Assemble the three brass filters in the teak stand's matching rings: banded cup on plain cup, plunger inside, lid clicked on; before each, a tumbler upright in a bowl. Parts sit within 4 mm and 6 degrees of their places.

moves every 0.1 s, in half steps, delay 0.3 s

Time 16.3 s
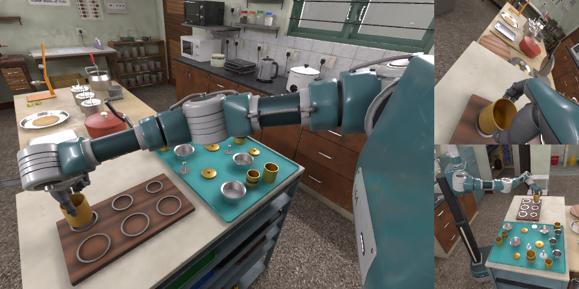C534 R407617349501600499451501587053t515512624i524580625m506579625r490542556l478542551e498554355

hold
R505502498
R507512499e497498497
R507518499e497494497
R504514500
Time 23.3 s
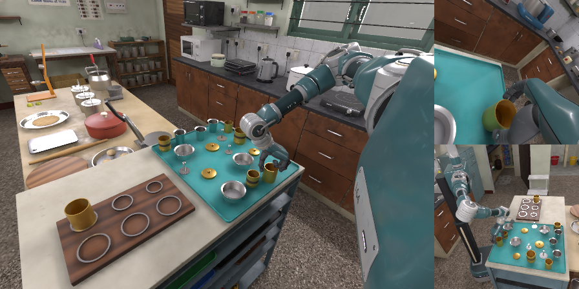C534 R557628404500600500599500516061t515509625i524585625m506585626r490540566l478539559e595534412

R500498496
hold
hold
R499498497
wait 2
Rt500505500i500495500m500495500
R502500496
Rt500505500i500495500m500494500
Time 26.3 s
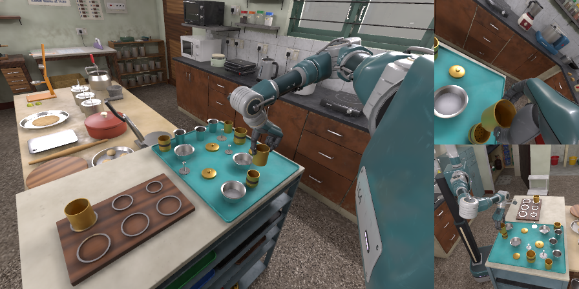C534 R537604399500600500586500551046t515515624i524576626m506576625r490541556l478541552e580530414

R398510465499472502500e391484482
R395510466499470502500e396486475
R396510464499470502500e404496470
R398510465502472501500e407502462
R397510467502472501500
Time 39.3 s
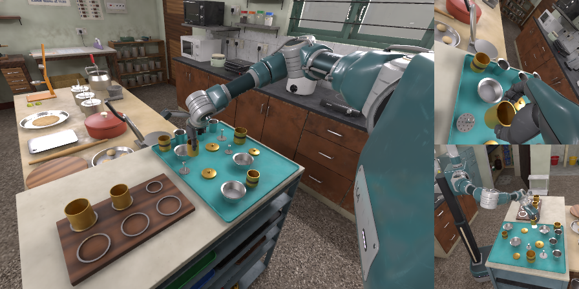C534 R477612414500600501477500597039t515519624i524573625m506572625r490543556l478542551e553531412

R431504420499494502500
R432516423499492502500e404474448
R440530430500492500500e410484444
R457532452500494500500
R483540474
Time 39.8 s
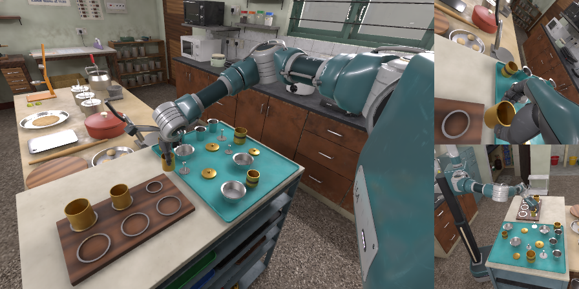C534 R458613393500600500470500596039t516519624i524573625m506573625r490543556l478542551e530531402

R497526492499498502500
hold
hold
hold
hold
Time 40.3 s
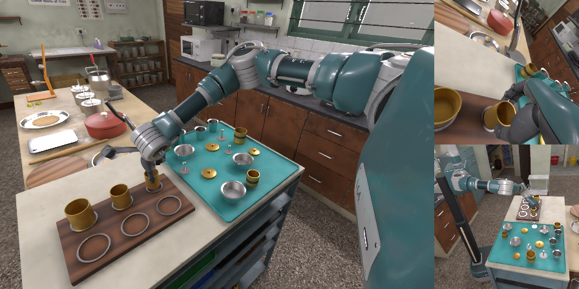C534 R449622385500600500467500594039t516519624i524573625m506573625r490543556l478542551e522534396

hold
R500498500
hold
R500500500
hold
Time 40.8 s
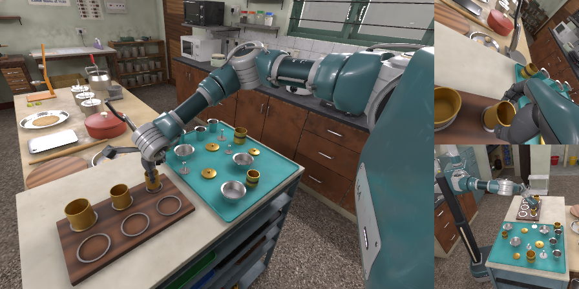C534 R449621384500600500467500594039t516519624i524573625m506573625r490543556l478542551e522534396

R502498496
hold
R503500497
R505508498
R505514498
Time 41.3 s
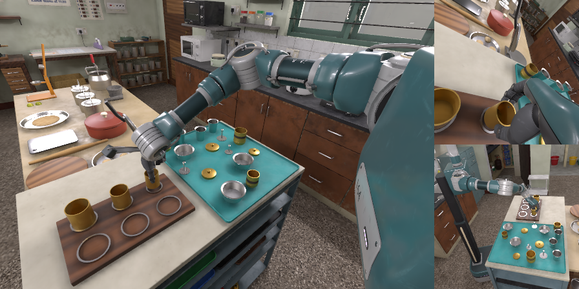C534 R449622385500600500467500594039t516519624i524573625m506573625r490543556l478542551e522534396

R503514497
R502512496
R502512496
R501508498
hold
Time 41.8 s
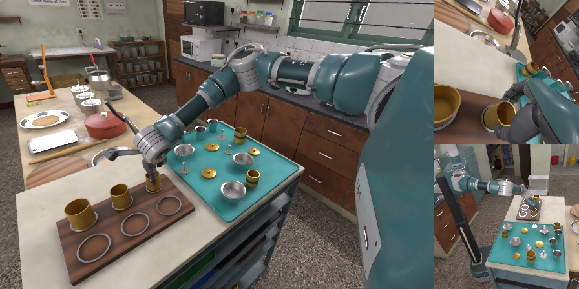C534 R450624385500600500467500594039t516519624i524573625m506573625r490543556l478542551e522536396

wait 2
R502500496t501509499i499495500m500496499
Rt500499500i500499500m500499500
Ri500501500m500501500
R502502496t500499500i500502500m500502500
Rt500499500i500502500m500502500
R501496498t500498500i500503500m500503500
R503476499t500492500i500508500m500509500r500498503l500499503
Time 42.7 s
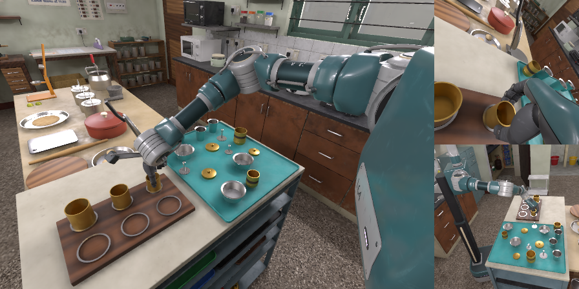C534 R450626385500600500467500594042t516517624i524575626m506574626r490543556l478542551e522537395

R509458506t500488500i500512500m500513500r500499503
R533460531r500498506l501498506
R560474559t500495500
R574484573i499502500l500500503
R576490574r500500502l500500502
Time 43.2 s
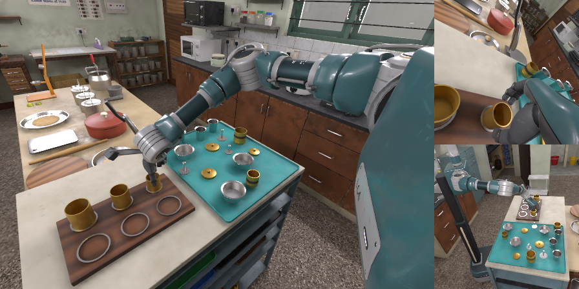C534 R451621386500600500466500594063t515508624i524585626m507585626r490542559l478541554e526533399

R574492573r500500502l500500502
R573492571r500500502
R572492572r500500502
R574492573
R574492573r500499501e586488518
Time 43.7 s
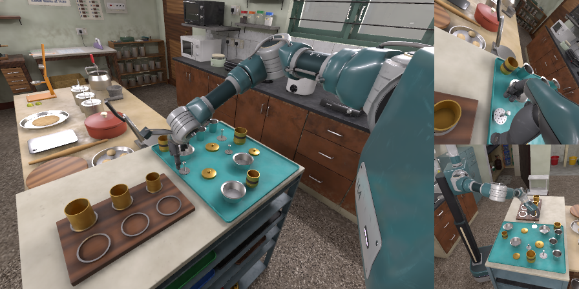C534 R471617406500600500467500594069t515505624i523589626m507588626r490541564l478539559e549529411

R575492571
R575492571
R574492573
R574492573
R572492572
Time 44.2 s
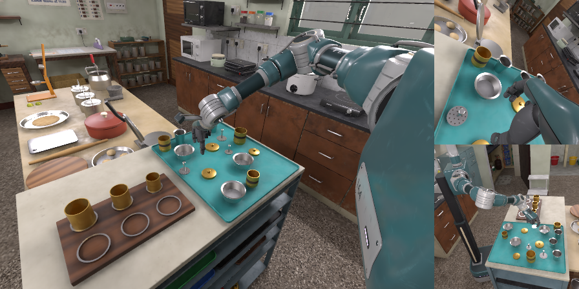C534 R491616426500600500466500594069t515505624i523589626m507588626r490540566l478539559e574527415

R574492573
R574492573
R574490573
R572492572
R572496572
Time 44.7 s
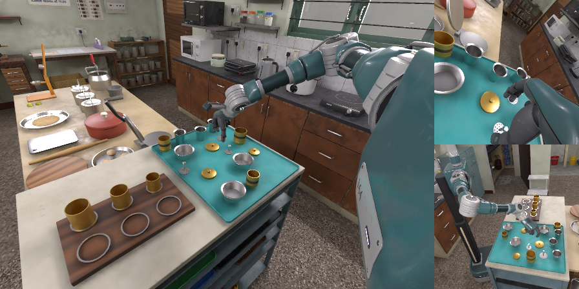C534 R511614447500600500466500594069t515505624i523589626m507588626r490540566l478539559e595528412

R570500567
R554508552
R535516531
R516512513
hold
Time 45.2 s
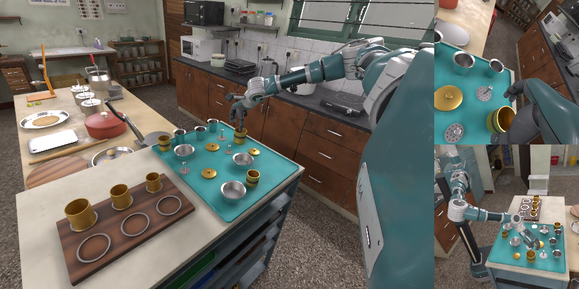C534 R531614466500600500467500594069t515505624i523589626m507588626r490540566l478539559e606529409

hold
hold
hold
hold
R502520496
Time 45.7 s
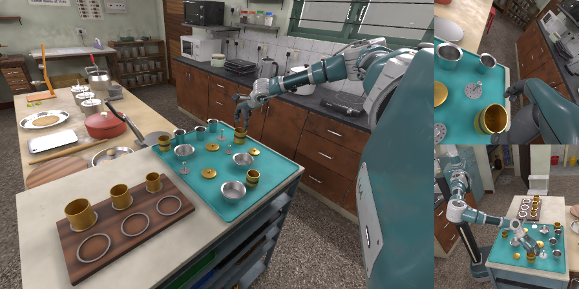C534 R534616469500600500467500594069t515505624i523589626m507588626r490540566l478539559e606529409

R502540496
R502546496
R502538496
R502522494
hold
R502498496
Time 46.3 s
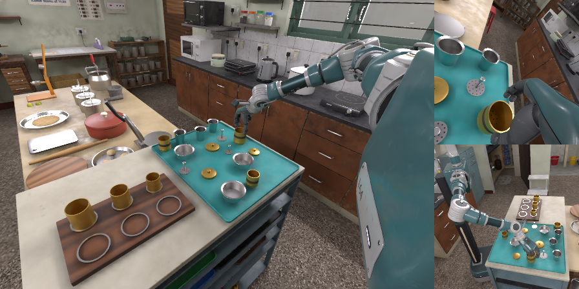C534 R534624469500600500467500594069t515505624i523589626m507588626r490540566l478539559e602530410

hold
Rt500503500i500499500m500497500
Rt500505500i500497500m500495500
Rt500505500m500495500
Rt499505500i500497500m500495500
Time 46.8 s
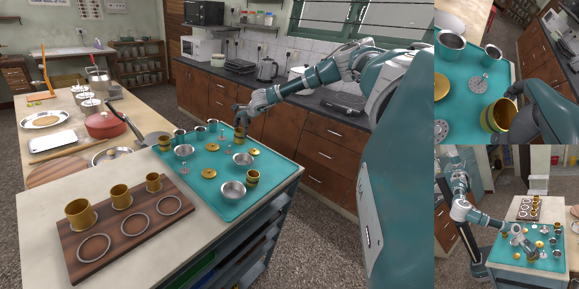C534 R534626469500600500466500594068t515505624i523589626m507588626r490540566l478539559e601530410

Rt499505500i500496500m500495500
Rm500495500
Rt500499500i500496500m500499500
Ri500496500
Ri500496500
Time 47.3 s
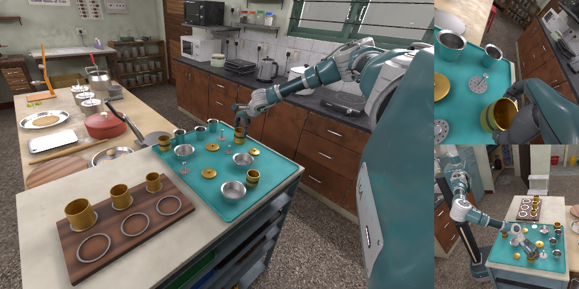C534 R534626469500600500466500594056t515510624i523582626m506581626r490540566l478539559e601530410

Rt500501500i500500499
Rt501508500i500498500m500496499
Rt501515499i500495499m500493498r500500497l501500498
Rt501519498i499492499m500491498
Ri499492499r500500497l501501497
R502494496t501518498i499491499m500490498r500500497
R502474496l500500498
R496452494499500502500r500500497l500500498
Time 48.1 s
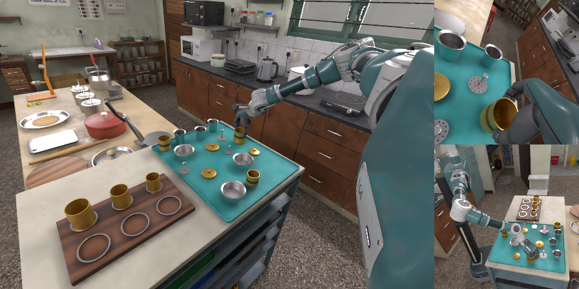C534 R534626469500600500466500594053t515512624i524580625m506580625r490540563l479540557e601530410

R476438473l500500498
R455438451r500501497l500501498
R436454435
R428472428r500501498l500501498
R425484424
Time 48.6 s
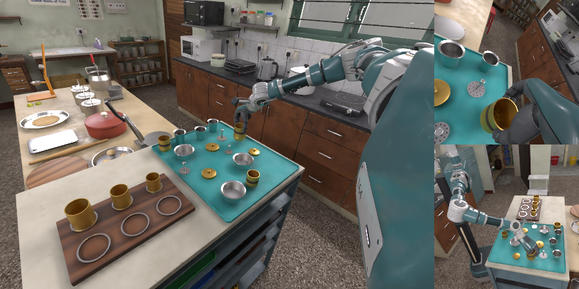C534 R531616466499600500467500594053t515512624i524580625m506580625r490540559l479540554e605529409

R426488422
R426486422r499501499l500500499
R426486422
R425486424
R425488424r500502499e423496510
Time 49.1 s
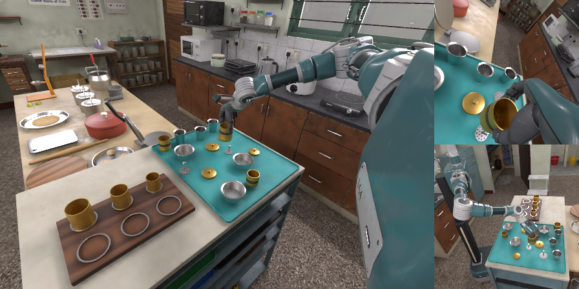C534 R511610447499600500467500594053t515512624i524580625m506580625r490541557l478541552e594529413

R426488422e420492506
R426486422e413492501
R426486422501500498500e413498495
R425486424e412498493
R427488425
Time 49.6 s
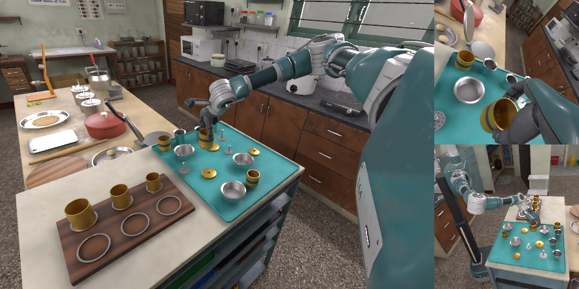C534 R490607427499600500467500594053t515512624i524580625m506580625r490543556l478541551e573527415

R427486425
R426488422
R425486424
R425486424
R428488423
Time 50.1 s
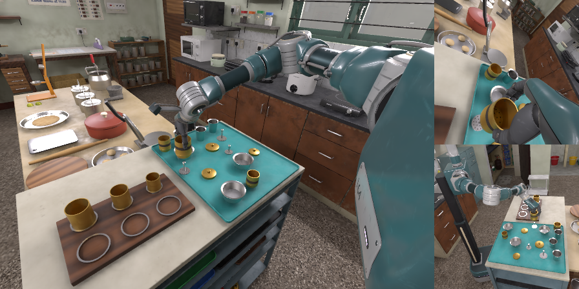C534 R469604407500600500467500594053t515512624i524580625m506580625r490543556l478541551e548527410

R426488422
R425486424
R425486424
R425488424
R426488422t500518497
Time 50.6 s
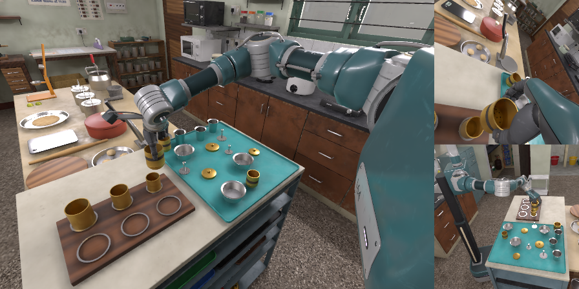C534 R448601388500600500467501594053t515512624i524580625m506580625r490543556l478541551e525528398

R426486422
R427486425
R427486425
R427490425
R431496426
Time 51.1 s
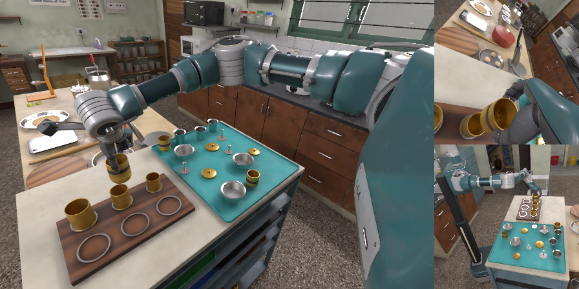C534 R427598368500600500467501594053t515512624i524580625m506580625r490543556l478541551e505530379

R446506441
R466512462e480532433
R486510486
hold
R504498502
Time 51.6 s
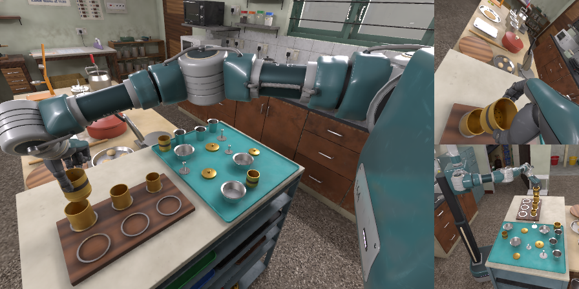C534 R409597350501600500467501594053t515512624i524580625m506580625r490543556l478541551e494534355

hold
hold
hold
R502520496e499528491
R502538496e501544487
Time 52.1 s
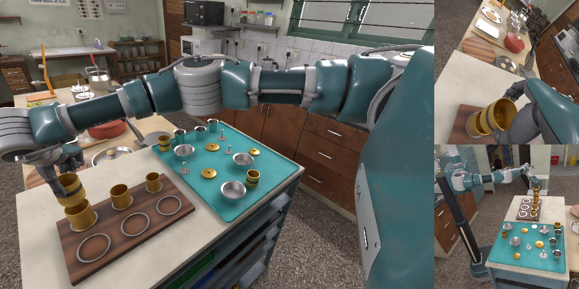C534 R408598350500600500467500594053t515512624i524580625m506580625r490543556l478541551e494535354

R503536497
R502518496
R503514497
R503512497
R503506499
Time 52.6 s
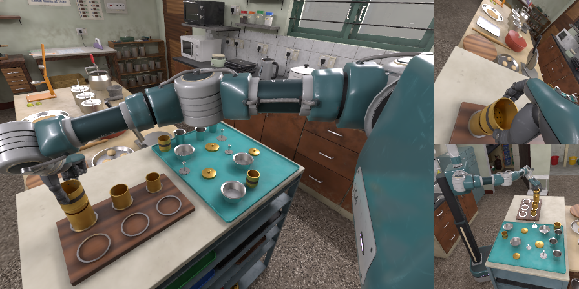C534 R407605349500600500467500594053t515512624i524580625m506580625r490543556l478541551e494541353

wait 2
R503502499t501509500i499496500m500495500
R503504499t501500500i500500501m500499500
Rt500499500i500501500m500501500
Rt500499500i500502500m500502500
Rt500499500i500502500m500503500
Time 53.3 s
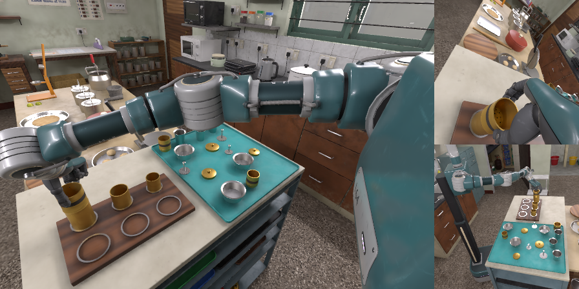C534 R407607349500600500467500594054t515510624i524580625m506580626r490543556l478541551e494542352

R503494497t500498500i500503500m500503500
R503474499t500494500i500507500m500507500r500498504l500499503
R504454506t500496500
R518452535r500498507l501498506
R530462568r500500504
